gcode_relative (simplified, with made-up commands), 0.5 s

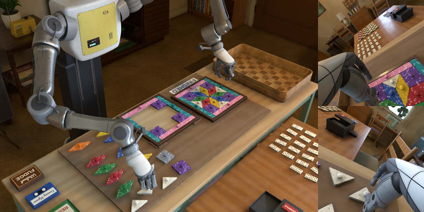R 788 -308 48, 4 7 -100, 98 -17 3, 11, tips 17 32 122, 18 70 123, 7 47 80, -10 44 71. L 617 369 142, 0 0 -100, -100 -9 0, 11, tips 17 -32 122, 18 -70 124, 7 -47 80, -11 -44 71. Base. Camera 1460 -905 1092, -57 56 -60, 70 71 0

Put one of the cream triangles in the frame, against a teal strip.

T1 G91 G1 X0.5 Y-0.7 Z-2.8 A0.1 B-0.3 C0.2 S10.8
T2 G91 G1 X-0.3 Y-0.3 Z-0.6 A0.0 B0.0 C0.0 S11.0
